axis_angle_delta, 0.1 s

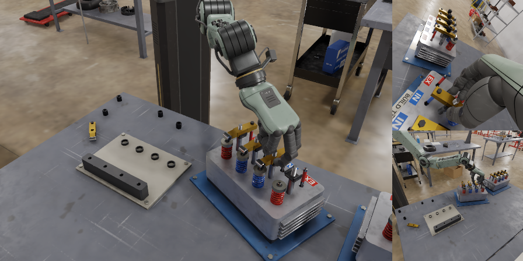R 775 -241 184, 4 1 -100, 100 8 4, 25, tips 20 34 149, 31 77 150, 8 77 150, -13 50 68. Base. Camera 1205 -687 703, -69 39 -61, 50 87 -1

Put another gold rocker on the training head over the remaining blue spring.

position: 0.0 0.0 0.0; gripper: 3.3; thumb: 0.0 -0.3 0.0; index: 0.0 0.4 0.0; middle: 0.0 0.5 0.0; ring: 0.0 -0.3 0.8
base: 0.0 0.0 0.0
